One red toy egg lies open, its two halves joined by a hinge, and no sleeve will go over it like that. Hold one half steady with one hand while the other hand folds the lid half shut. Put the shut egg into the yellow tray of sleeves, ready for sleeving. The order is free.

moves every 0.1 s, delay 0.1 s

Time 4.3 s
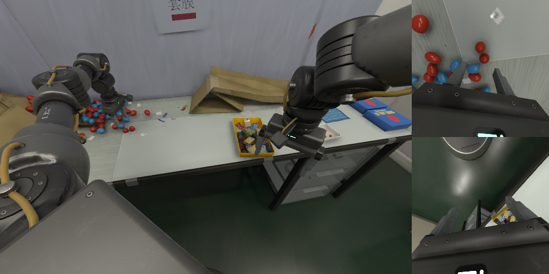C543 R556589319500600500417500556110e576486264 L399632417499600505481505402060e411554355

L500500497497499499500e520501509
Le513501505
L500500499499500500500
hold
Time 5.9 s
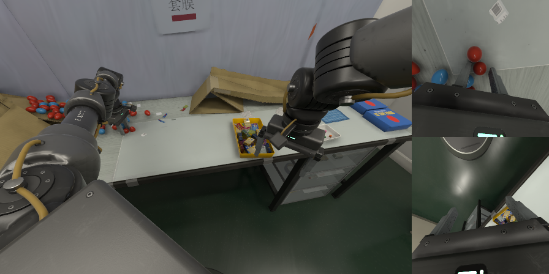C543 R556589319500600500417500556110e577486264 L400646415500600500485500401040e424564359

hold
L500500500500500500493
hold
L500501500
L500501500500500500493
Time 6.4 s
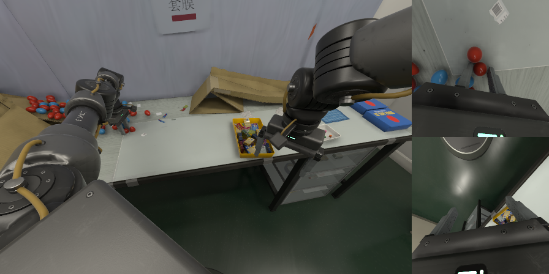C543 R556589319500600500417500556110e576486264 L400647415500600500485500401033e424564360

hold
L500501500500500500493
hold
hold
hold
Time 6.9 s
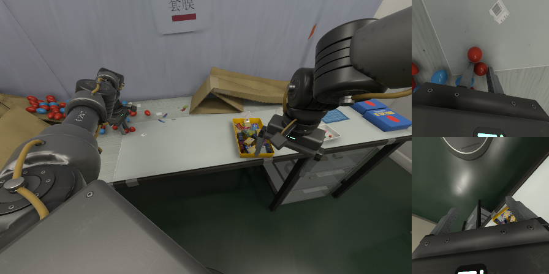C543 R556589319500600500417500556110e576486264 L400647415500600500485500401029e424564360

hold
R497500504502501502460 L500495500
R492500510504502504460 L501487500
R484501521507503507460 L503473500500501499500e493482500
R478501528510504510460 L508463498499503499500e486474497
R477501530511505510460 L518466495499507497500e473473491
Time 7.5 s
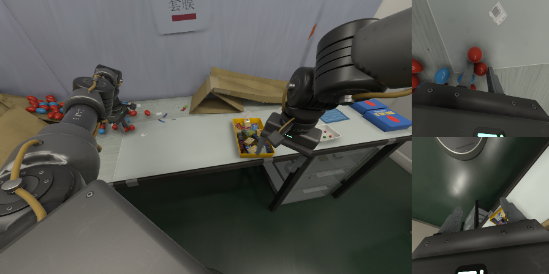C543 R553589323496600504419494558079e578487265 L400642415500600500484500401029e423561359

R479501527511505510460e511511508 L529474493498510495500e471476488
R480500525510504509460e509512507 L537482491498513493500e477480490
R479502527511504510465 L546486487496516491500e487483494
R476500533512505511500 L557485486496520489500e495485497
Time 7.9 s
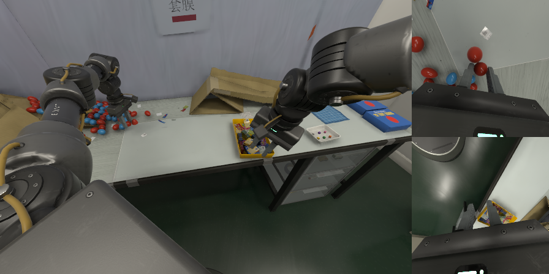C543 R545590333484597518424476561021e582492269 L409632413505600498473500404029e414552356

R474501536513505512500 L563486484495522488500e504487502
R473501536514506513500 L563487484495522487500e510490505
R472500536514506513500 L563486484495522487500e515490507
R473500536514506513500 L564486484495523487500e519485508
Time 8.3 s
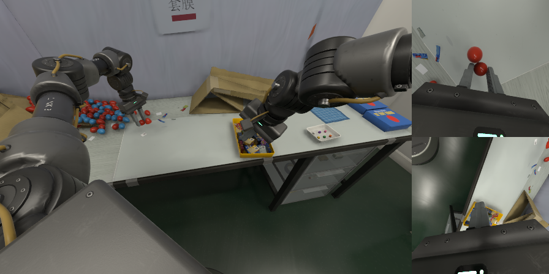C543 R535590346472589535433456560000e585499273 L431626408518598490448500414029e413547356

R473499536514505513500 L564485484495523487500e526485510
R473499536514505513500 L563485484495523487500e530487511
R474499536514506513500 L563485485496522488500e534489511
R473500536514506513500 L563486484496523488500e538489511
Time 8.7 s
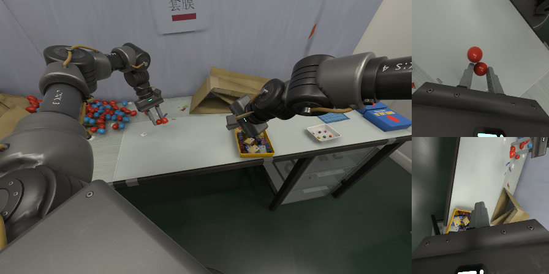C543 R525590360461576552447436555000e585508278 L455621402529593477426506433029e421542359

R473500536514506513500 L561486484496523488500e541490510
R474499535514506512500 L562485483496523487500
R474501535514506512500e493544517 L561485483495522487500
R476503534514505512500e494549516 L560486484495522488500e556491507
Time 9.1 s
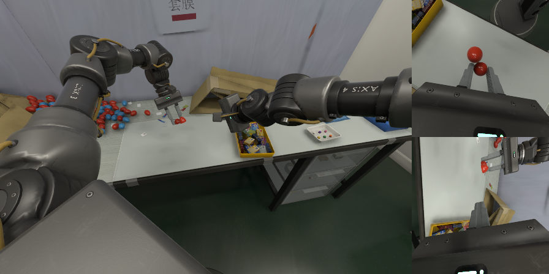C543 R515590374455559567463419546000e583519284 L478615396533586462411516458029e437538363

R480509531513505512500 L556487485496521489500e556490503
R484511527511505510500 L550488487497518490500e551493499
R489510519508504507500 L536490490498513492500e537498499
R491507512506502505500 L523494493498509495500e527498498
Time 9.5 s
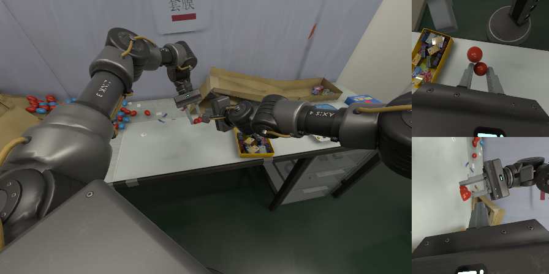C543 R507592386452541578478409534000e579537289 L499611390533579449406528482029e457535364

R495503506 L511497496
R498501502
hold
hold
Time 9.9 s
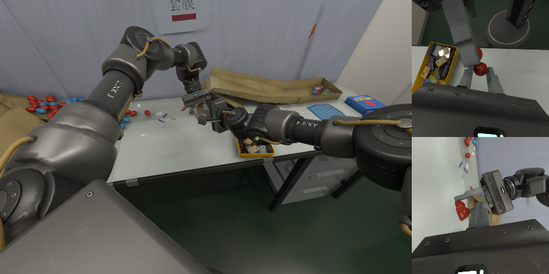C543 R505594389452534581483406530000e577543291 L506609388532577445406532489029e464534364

hold
R501503498
R503507495499500499500
R506511490495500497500
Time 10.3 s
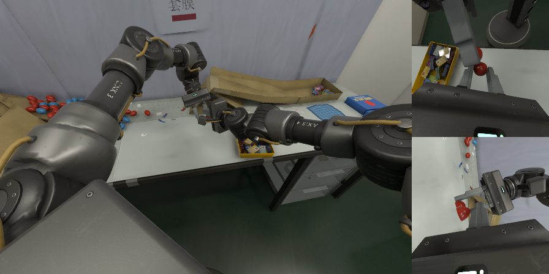C543 R505594389452534581483406530000e577543291 L506609388533577445406532489029e464534364

R509513485491500495500
R511514482488500493500
R511518481486500491500 L500498500
R510522484485500491500 L500497500499500499504
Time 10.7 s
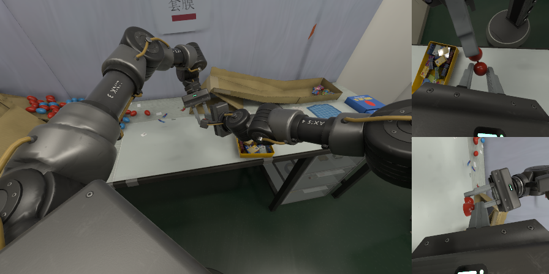C543 R508598384454544577478410538000e580539290 L505610388532577445406531489030e464535364

R506524488486500491500e491497501
R503525494489500493500e493510502
R500524499493500496500
R498522505496500498500
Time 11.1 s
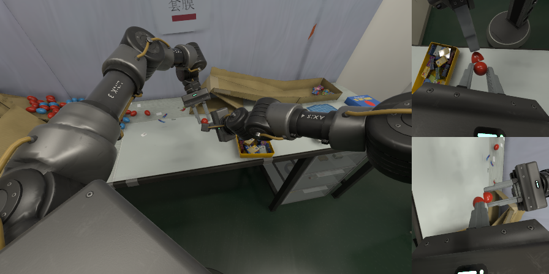C543 R511607379460561568469421553000e577538290 L505609388533576444406532488030e464535364

R494519509e488524504
R492511511e492529503
R494505510e497529502
R496499508e499524501
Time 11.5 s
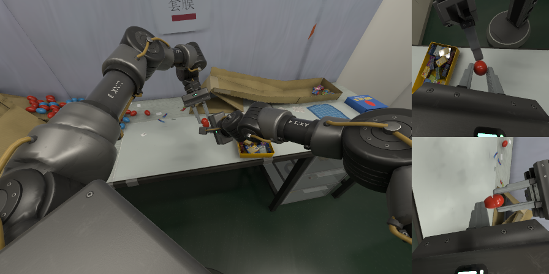C543 R509614382461564566467424555000e574547292 L506609388533576444406532488030e464534364

R498497506e499520500 Le500501500
Re498514501
R498496504
R497497502
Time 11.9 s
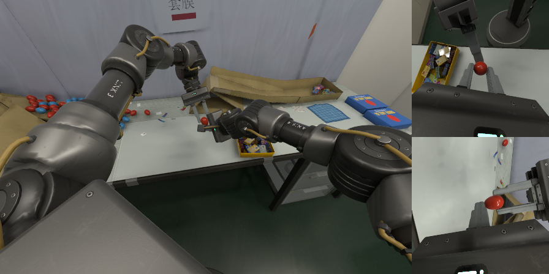C543 R508614384461565565467424556000e574554292 L505608389533577445406532488029e464534364

hold
hold
R501498496
R505498489 L503502498500501500500
R513491476 L508503501503501499500
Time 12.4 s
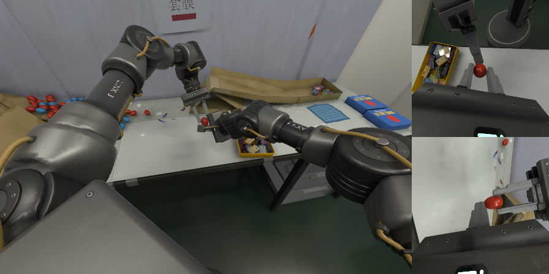C543 R508614384461565565467424556000e574555292 L505608389533577445406532488029e464534364

R523484466 L515504505508501499500
R529479461 L528508510516501498500
R532479460500500500540 L540511516523502497500
R534481461500500500540 L548512521527503497500
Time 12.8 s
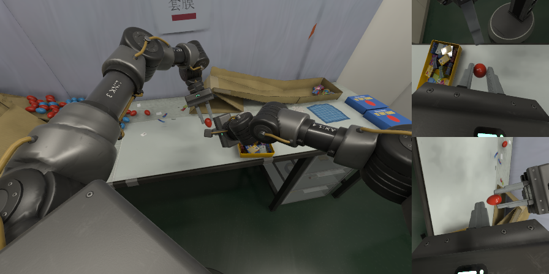C543 R515610373461564566467423555000e589550288 L510610390533581451406534493029e463535364

R535482462500500500540 L551512523528503496500
R537484462499500500540 L552512523528503496500e506502500
R536483462499500500535 L552511522528502496500
R536483461 L552510522529502496500
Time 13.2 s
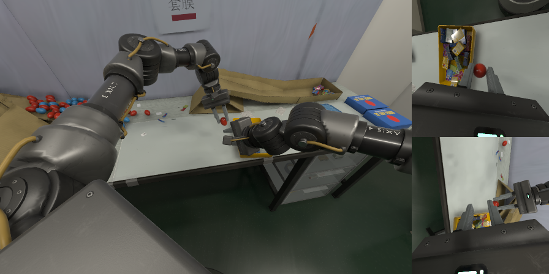C543 R528603359461564566468423555039e607543281 L529615398535592480408537510029e464538364

R535483462 L551510522529503496500
R533485466 L551512522528503496500
R529487470 L550516521527503496500
R521491477 L542528517524503496500
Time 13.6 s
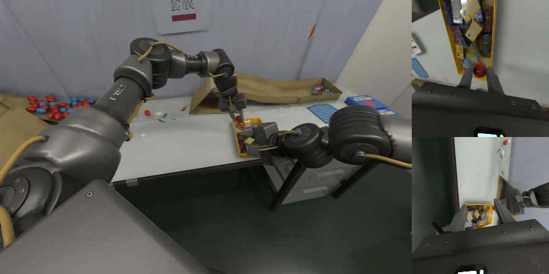C543 R541597345461564566468423555060e622538270 L548620407539591512410535526029e471540364

R513494485 L531539513519502497500
R505497493 L519543509513501498500
L512538506509501499500
L506527504
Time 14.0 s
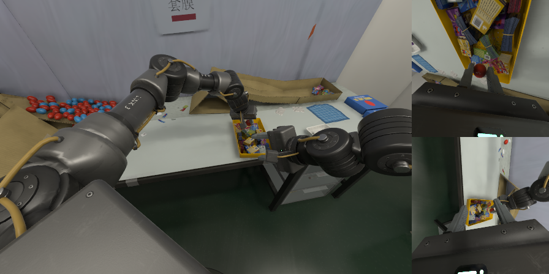C543 R547594339461564566468423555060e628535264 L561632412543584533412530537029e479551363

L504517501503501500500
L502508500
hold
R500500500
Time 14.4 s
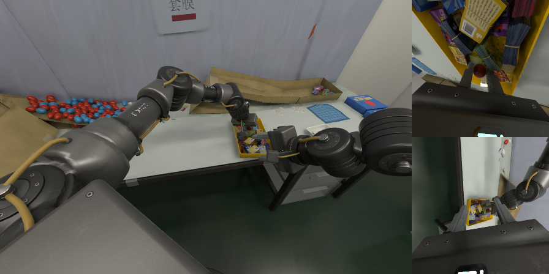C543 R547594338461564566467424556060e628535264 L563640413543582537413529539029e482557362

hold
hold
L500500500500500500513
hold
hold
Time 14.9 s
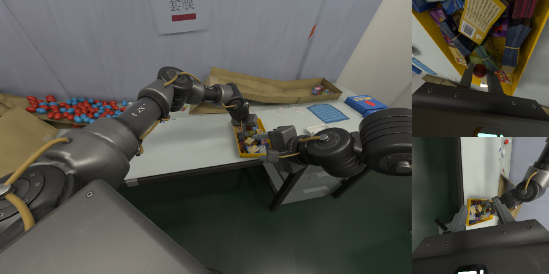C543 R547594338461565566467424556060e628535264 L563640413543582537413529539038e482557362

hold
L499497499
L498493498
L495484496
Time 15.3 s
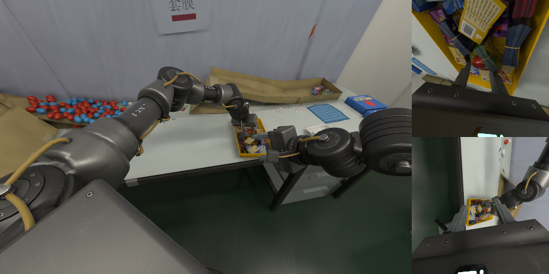C543 R547594338461565566467424556060e628535264 L563640413543582537413529539042e482557362

L492475493
L488465489
L483460485
L481459483500500500518
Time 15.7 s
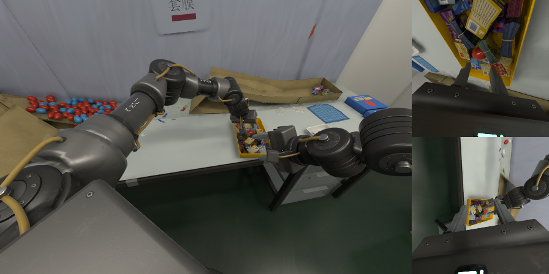C543 R547594338461565566467424556060e628535264 L560632410543582537413529539042e476551363

L481463484e472473502
L484471486e480478501
L488481490e486484500
L493490494
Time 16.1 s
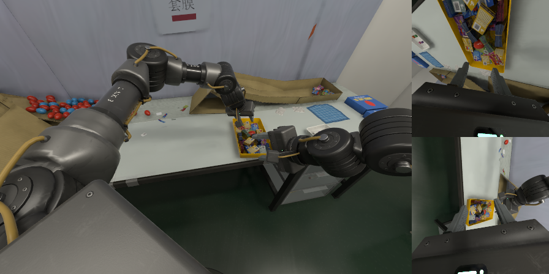C543 R547594338461565566467424556060e628535264 L553618405544582538413529539058e466542365

hold
hold
hold
hold
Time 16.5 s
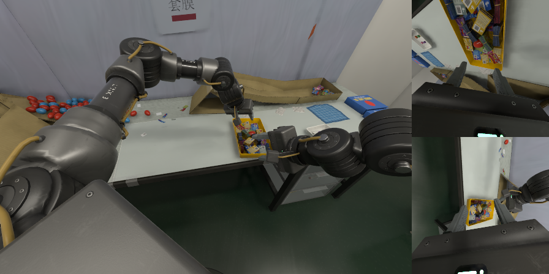C543 R547594338461565566467424556060e628535264 L551615403543582537413529539060e464540365

hold
hold
hold
hold
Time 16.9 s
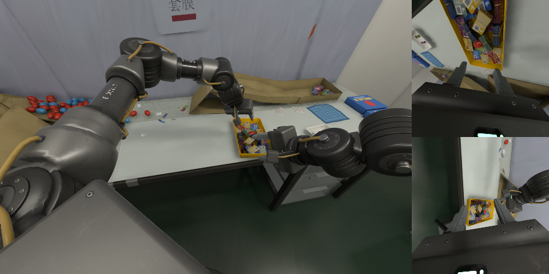C543 R547594338461565566467424556060e628535264 L551615403543582537413529539060e464540365

hold
hold
hold
hold
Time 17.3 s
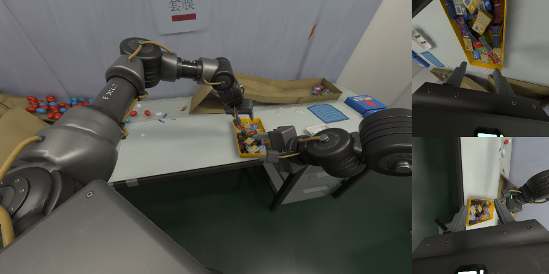C543 R547594338461565566467424556060e628535264 L551615403543582537413529539060e464540365

done
